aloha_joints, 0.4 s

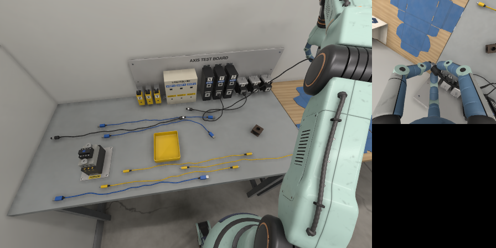R joints 30 47 33 -18 85 -114, 553 -416 1179, -3 -39 -92, 10 92 -39, 16, tips 0 -16 145, 14 8 146, -14 8 146. Torso joints 299. Base. Head -8 54. Camera 43 200 1542, 58 -8 -81, -14 -99 0
[0.527, 0.819, 0.578, -0.307, 1.482, -1.981, 0.11, 0.000, -0.016, 0.145, 0.014, 0.008, 0.146, -0.014, 0.008, 0.146, 0.299, 0.000, 0.000, 0.000, -0.140, 0.940]

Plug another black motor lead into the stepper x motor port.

[0.524, 0.810, 0.592, -0.309, 1.478, -1.977, 0.01, -0.001, -0.015, 0.145, 0.001, 0.006, 0.141, 0.000, 0.006, 0.139, 0.299, 0.001, -0.024, -0.003, -0.140, 0.940]
